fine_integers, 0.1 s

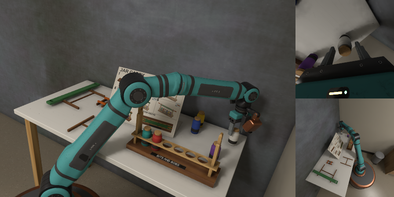R 716 -600 79, 0 -1 -100, 87 -50 0, 63. Camera -428 -718 735, 78 45 -44, 54 -84 10
71600,-60008,7931,27130,15691,-108,6265

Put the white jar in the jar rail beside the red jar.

71623,-60031,6744,27118,15686,-114,6265
